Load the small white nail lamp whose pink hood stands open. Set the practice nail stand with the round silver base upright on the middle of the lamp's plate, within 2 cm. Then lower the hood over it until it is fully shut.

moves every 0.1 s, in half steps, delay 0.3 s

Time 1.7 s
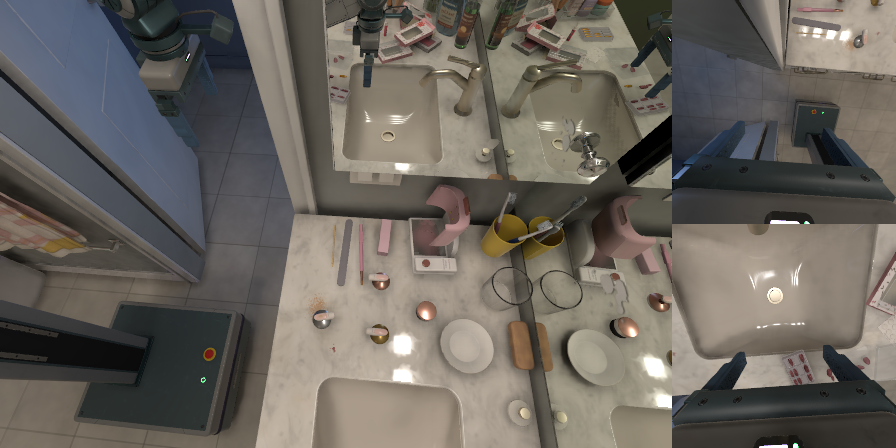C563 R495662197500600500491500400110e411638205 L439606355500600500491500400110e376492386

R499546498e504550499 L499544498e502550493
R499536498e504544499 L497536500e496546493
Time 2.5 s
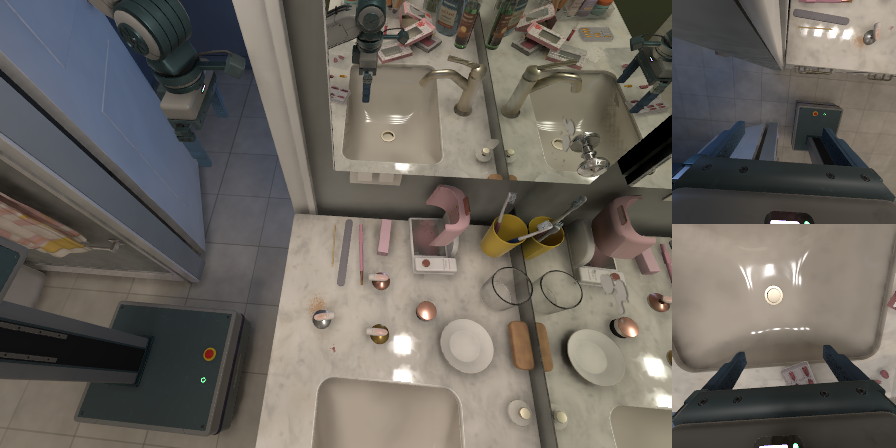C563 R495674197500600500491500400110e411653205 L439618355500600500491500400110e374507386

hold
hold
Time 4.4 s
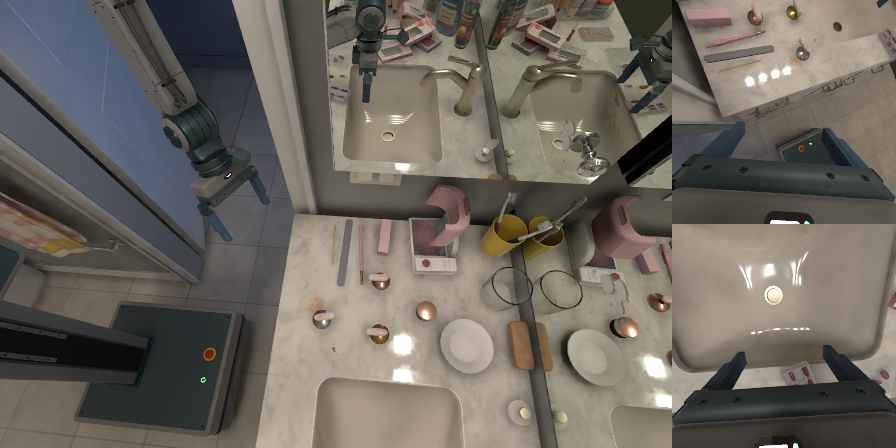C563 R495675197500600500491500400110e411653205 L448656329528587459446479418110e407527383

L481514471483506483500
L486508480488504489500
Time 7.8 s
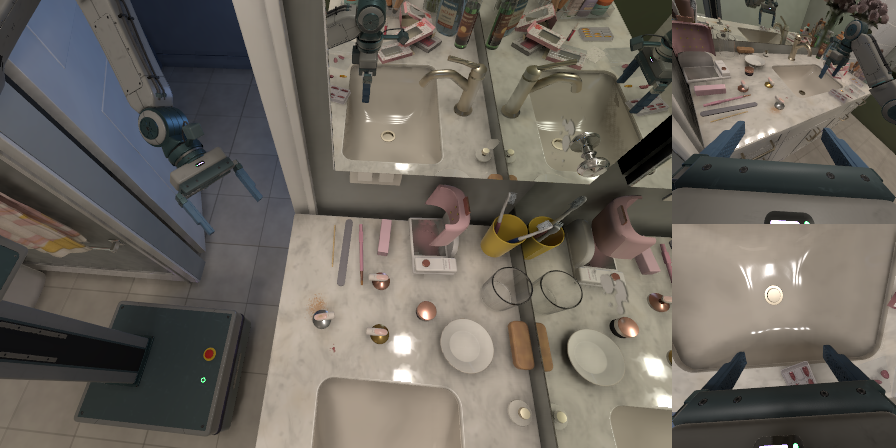C563 R495674197500600500491500400110e411653205 L446642327560546435436479426110e380558422

L492468494490502488500
L492476494e467548514
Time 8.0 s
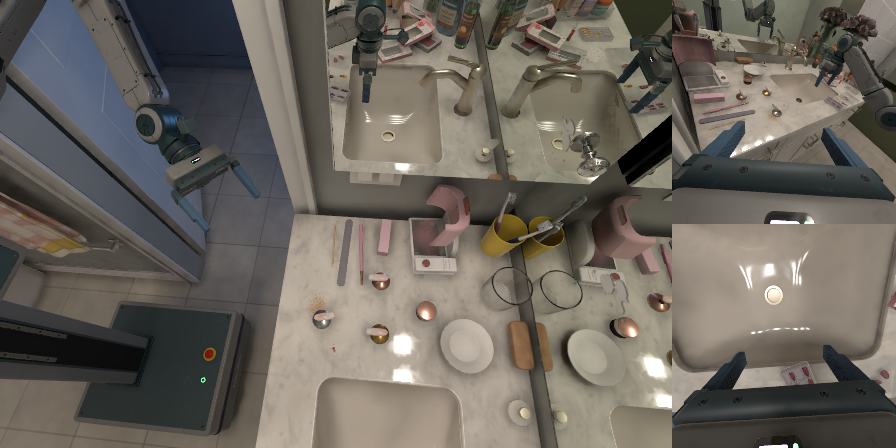C563 R495674197500600500491500400110e411653205 L446639327562540433435479427110e373564427

L495484497495500494500e478534508
Le490516503
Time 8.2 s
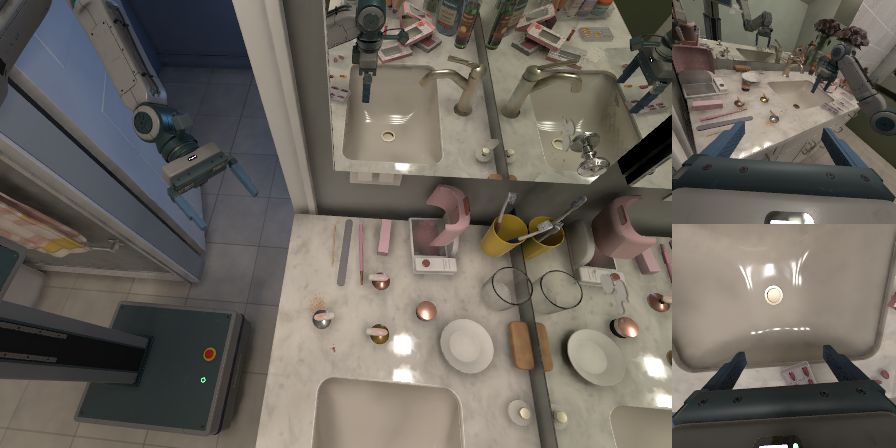C563 R495674197500600500491500400110e411653205 L445636326563535431434479428110e368571429

L497494500499500498500
hold
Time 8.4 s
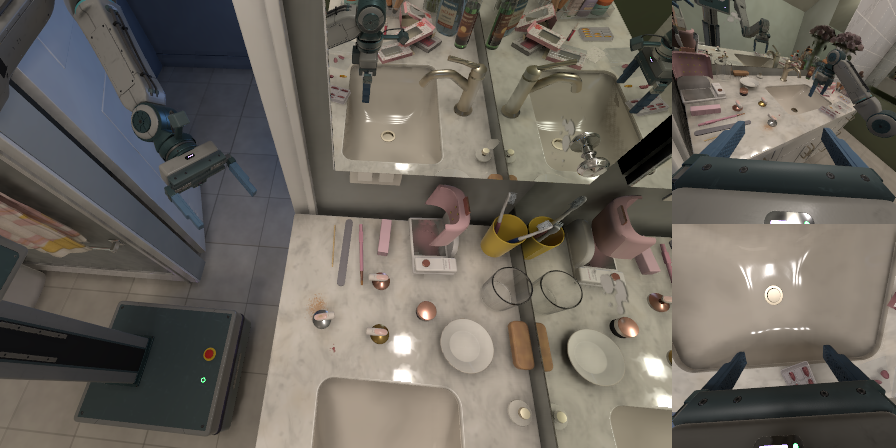C563 R495675197500600500491500400110e411653205 L445634326564532430433479429110e365575431

hold
hold
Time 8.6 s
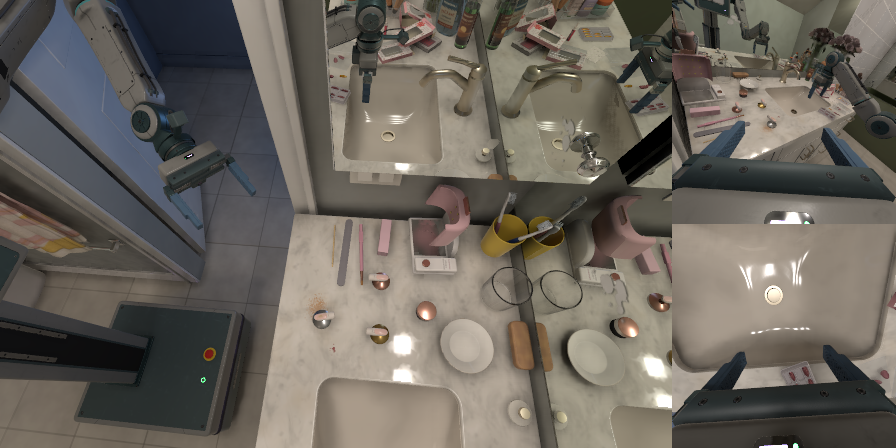C563 R495674197500600500491500400110e411653205 L445634326564531430433479429110e364577431

hold
hold
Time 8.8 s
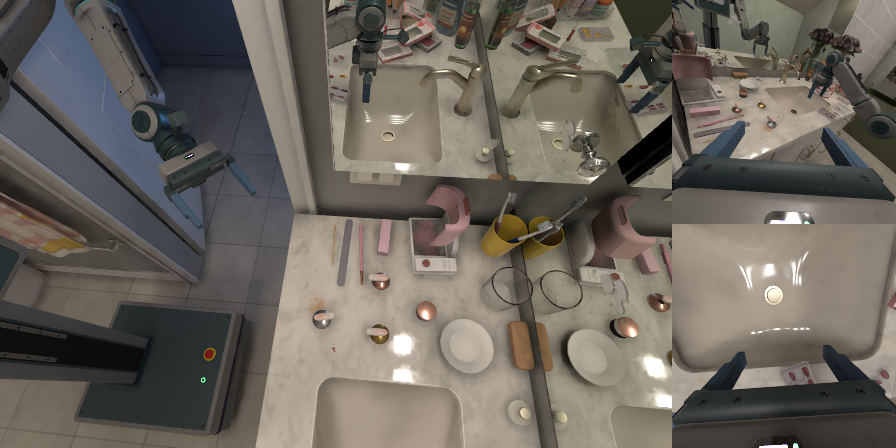C563 R495674197500600500491500400110e411653205 L445634326564531430433479429110e364576431

L499478498494504499500
L503460495489508499495
L508440494483512498500
L508430494482516497493
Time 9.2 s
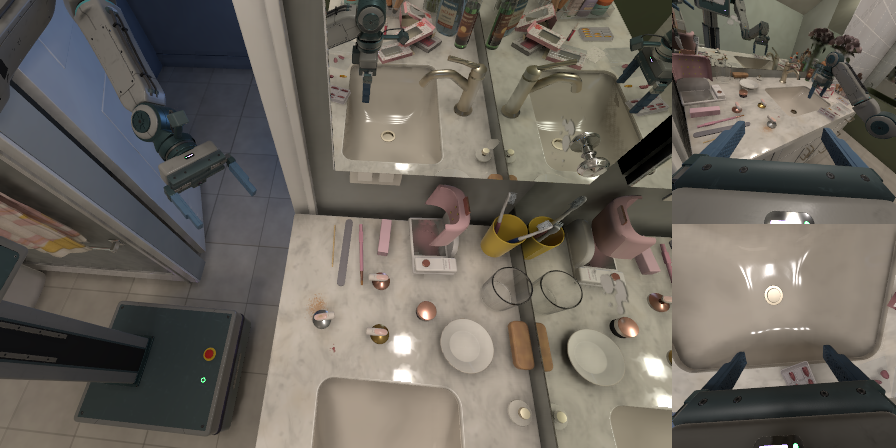C563 R495674197500600500491500400110e411653205 L445634326564531430433479429110e364576431

L507424489479520497500e461604503
L505424488477522498497e471638493
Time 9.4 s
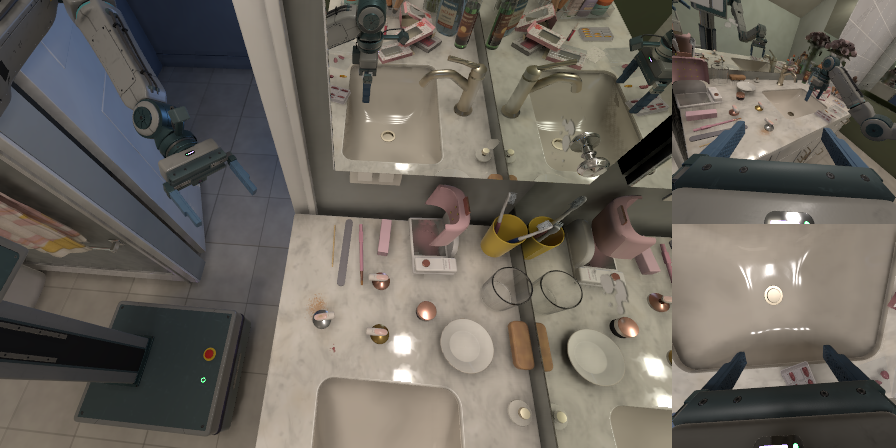C563 R495675197500600500491500400110e411653205 L446630325562528427431476432110e361580432

R499498498 L502440483480522501500e482670478
L503466482488516505500
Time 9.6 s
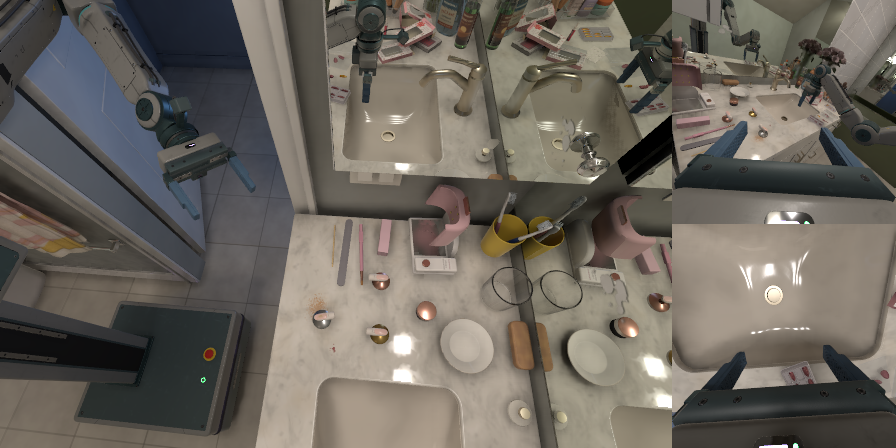C563 R495674197500600500491500400110e411653205 L447625325559524423428473436103e358586433

L508498478499508508500
L515522477505500512495
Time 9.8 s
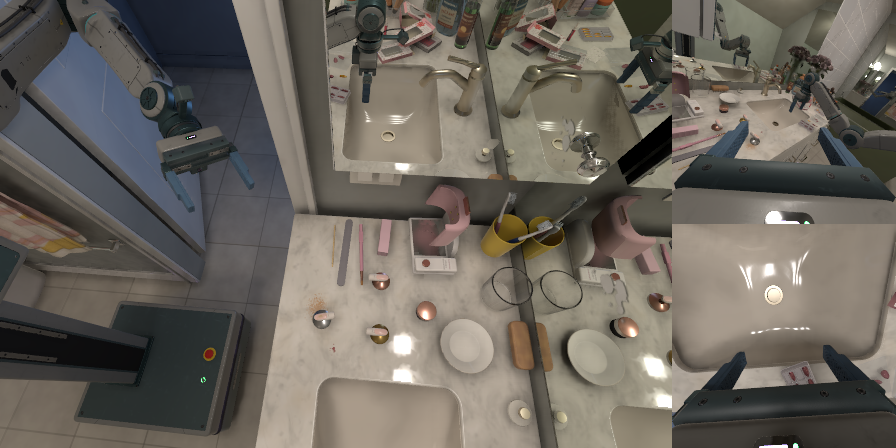C563 R495675197500600500491500400110e411653205 L448618323554518418423470443100e355596433

L524542475510494512500
L531558472513488515500
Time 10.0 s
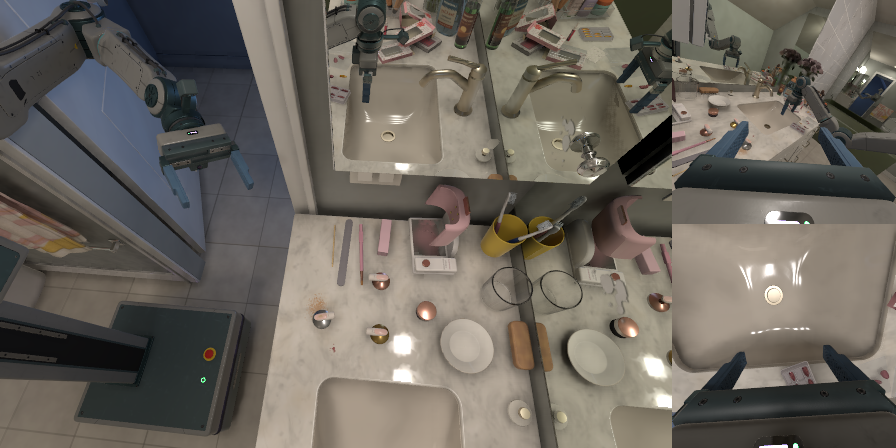C563 R495674197500600500491500400110e411653205 L448616322549516414421467448100e354611431

L537572467517486517500
L543580464519484520500
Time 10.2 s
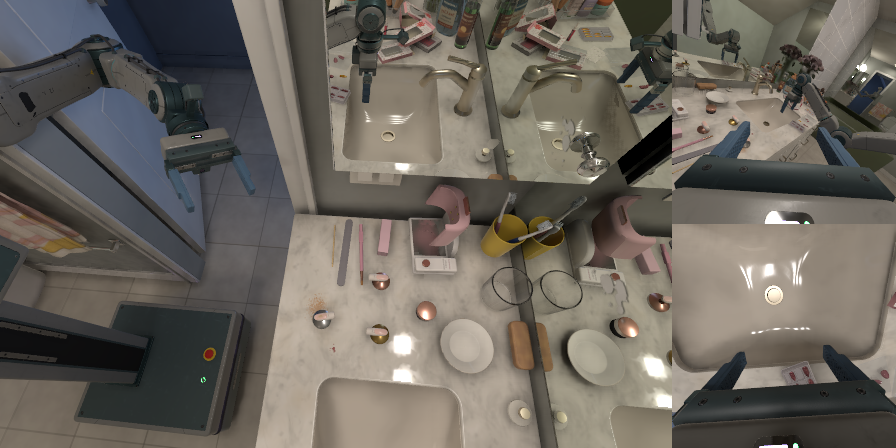C563 R495674197500600500491500400110e411653205 L449618320548519415422465448095e356627425

L543580464521484519500
L540572467520484518500
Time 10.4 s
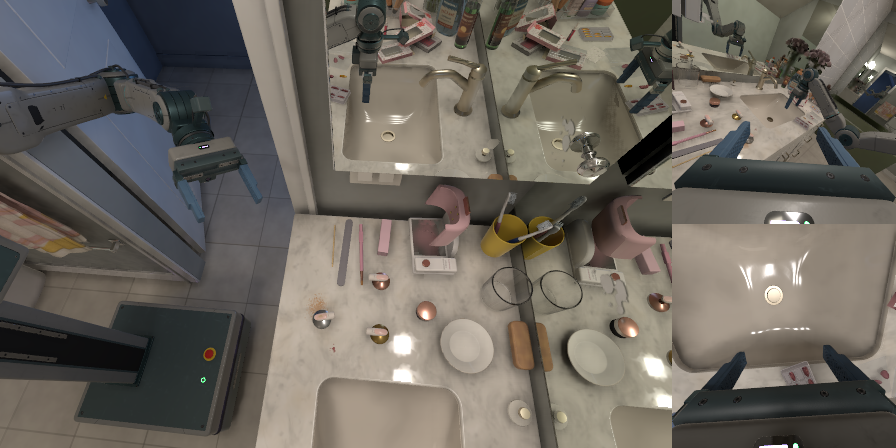C563 R495674197500600500491500400110e411653205 L452624318550525417425464444095e358642417

L529552476516488513500
L514528486
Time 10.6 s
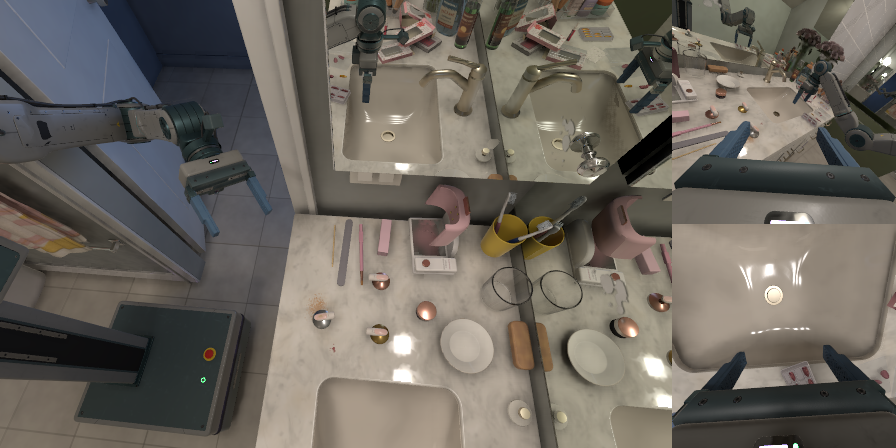C563 R495674197500600500491500400110e411653205 L457632314553534422431463438095e364662398

hold
L497500500
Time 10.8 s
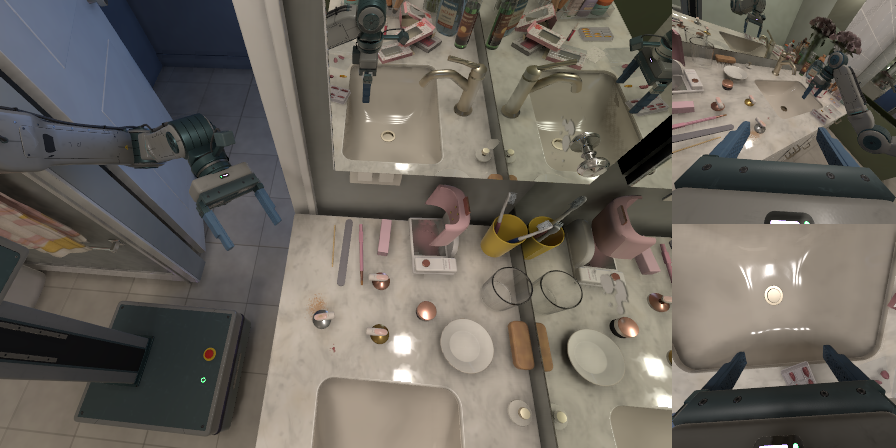C563 R495675197500600500491500400110e411653205 L460637312554539425435463434095e366667392

hold
hold
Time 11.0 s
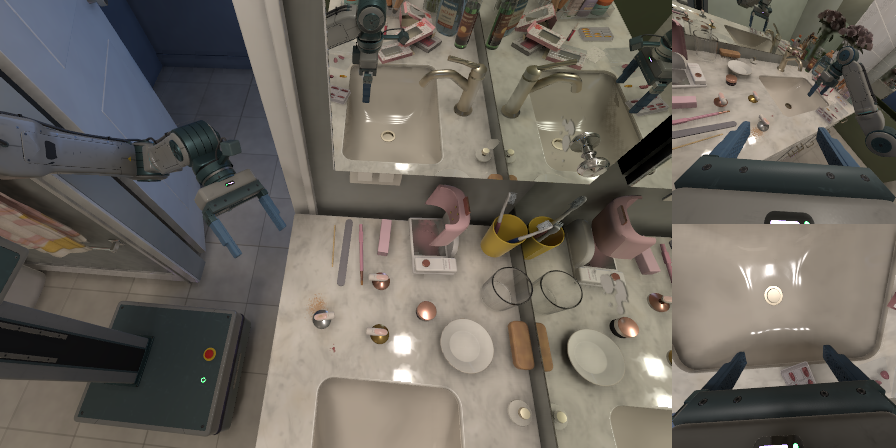C563 R495675197500600500491500400110e411653205 L461639311554542427437463432095e368672385

L512518483507494505494
L527542467513488513483
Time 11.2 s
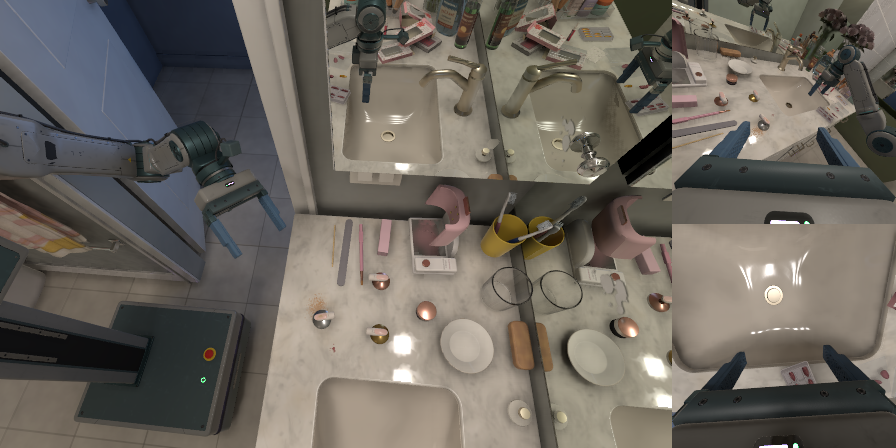C563 R495674197500600500491500400110e411653205 L461639311554542427437463432095e368672384

L546572446521480519500
L559592430527474524473
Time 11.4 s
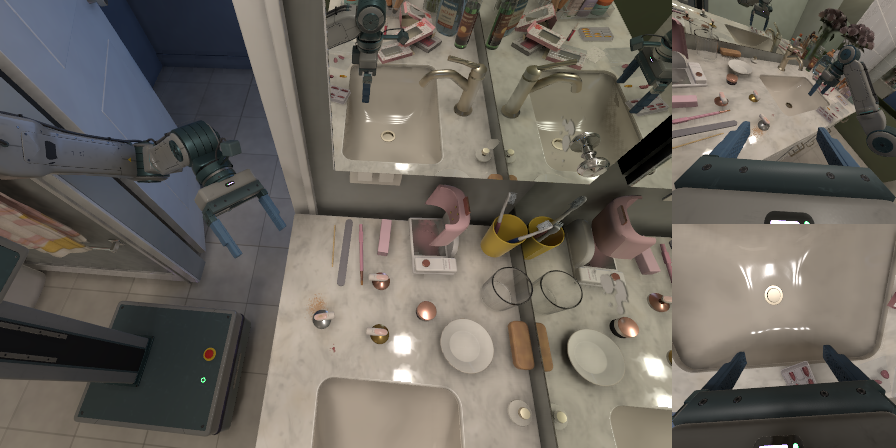C563 R495675197500600500491500400110e411653205 L461640311554542427437463431095e368672384

L563604422531472529500
L562604421533472530496
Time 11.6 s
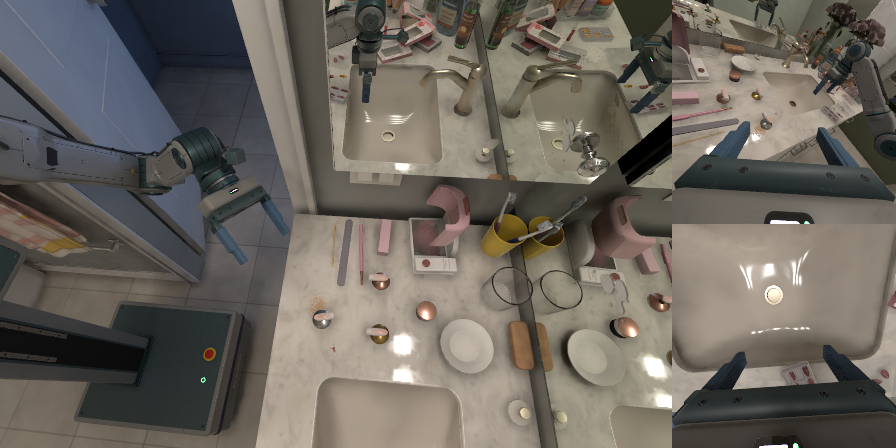C563 R495674197500600500491500400110e411653205 L464644308556547431441464428094e370676377

L549588434529476526500
L536566450522482518500
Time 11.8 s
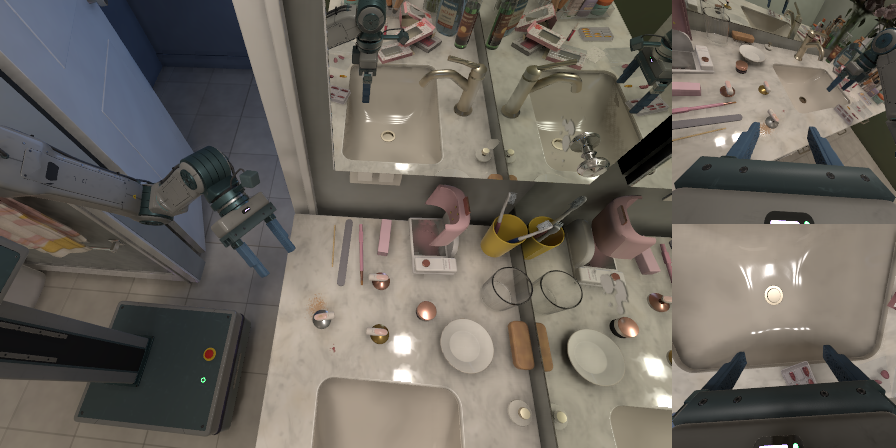C563 R495675197500600500491500400110e411653205 L470652303557556440449466421068e374682358

L520540473515488511500
hold
